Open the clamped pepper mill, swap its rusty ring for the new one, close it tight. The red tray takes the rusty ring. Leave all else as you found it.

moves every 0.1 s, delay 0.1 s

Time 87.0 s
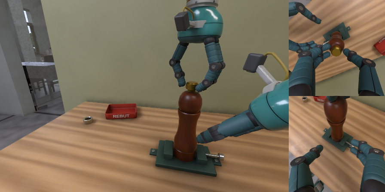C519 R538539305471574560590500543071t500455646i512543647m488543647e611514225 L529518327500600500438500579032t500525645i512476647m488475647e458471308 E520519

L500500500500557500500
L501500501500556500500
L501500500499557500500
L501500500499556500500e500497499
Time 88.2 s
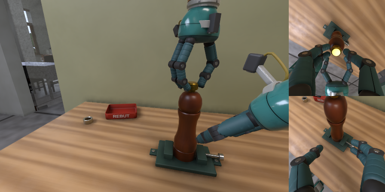C519 R538539305471574560590500543071t500455646i512543647m488543647e611514225 L530518327500600500593500536032t500525645i512476647m488475647e458471308 E520519

hold
Lt500495500i500505500m500506500
Lt500495500i500505500m500506500
Lt500495500i500505500m500506500
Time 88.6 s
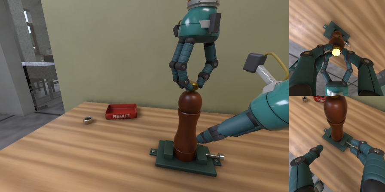C519 R538539305471574560590500543071t500455646i512543647m488543647e611514225 L530518327500600500593500537022t500520645i512480647m488481647e458471308 E520519

Lt500501500i500505500m500501500
Lt500491497i500507498m500508497
Lt500481492i500514495m500515494
Lt500477490i500516493m500517493
Lt500479490
L500500500500487500500t500478490i500517493m500518493
L499499500500465500500
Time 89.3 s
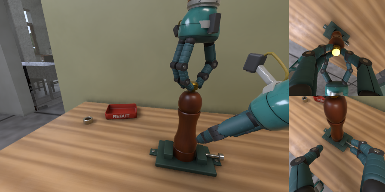C519 R538539305471574560590500543071t500455646i512543647m488543647e611514225 L530518327500600500593500537017t500517645i512483647m488484647e458471308 E520519

L499499501500450500500t500482492i500514494m500515494e500497500
L499499501500445500500t500481492i500515494m500516494
L499499500500444500500t500478490i500517493m500518493
L499499500500443501500t500476489i500519492m500520492
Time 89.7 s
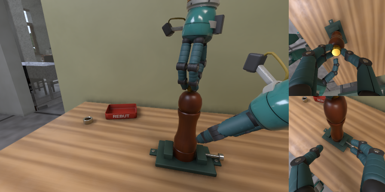C519 R538539305471574560590500543071t500455646i512543647m488543647e611514225 L529518327500600500553500585017t500517645i512483647m488484647e458470308 E520519

L499499500500443501500t500475487i500520491m500520491
L499499500501444500500t500475488e499498501
L499499500501444500500
L499499499500444500500
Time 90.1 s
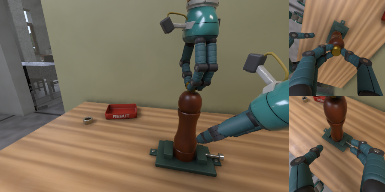C519 R538539305471574560590500543071t500455646i512543647m488543647e611514225 L529518327500600500472500596016t500517645i512484646m488484647e458471308 E520519

L499499499500443500500
L499499499500444500500e499498500
L499499499500444500500
L500498499500444500500
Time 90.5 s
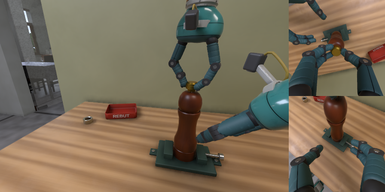C519 R538539305471574560590500543071t500455646i512543647m488543647e611514225 L529518327500600500410500544016t500517645i512484646m488484647e457471308 E520519

L500498499500444501500
L500498499501444501500
L500498499501443500500e499498500
L500498499501444500500
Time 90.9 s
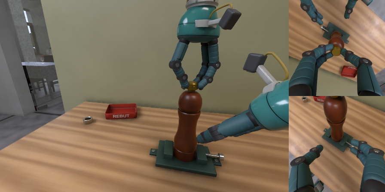C519 R538539305471574560590500543071t500455646i512543647m488543647e611514225 L529518326499600500407499463016t500517645i512484646m488484647e458472308 E520519

L500498499500444500500
L501498499500443500500
L501498499500444500500
L501498500500444500500e501498500
